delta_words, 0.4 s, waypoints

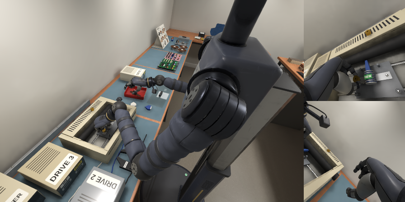R -99 585 805, -56 82 11, -83 -56 -2, 32, tips 15 14 124, 15 79 125, 6 43 74, -10 41 66, -21 39 59. L -219 689 539, 0 100 0, 100 0 0, 7, tips 15 -30 124, 17 -59 126, 7 -45 63, -10 -42 56, -22 -42 51. Base. Camera 764, 6 63 77, 100 -10 0

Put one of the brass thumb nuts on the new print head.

R right 1 open 1t500500500m500500499r500500500l500500500 L right 1 down 3 away 1 close 7t502485496i502515494m500500500r500500500l501501501 B500500500
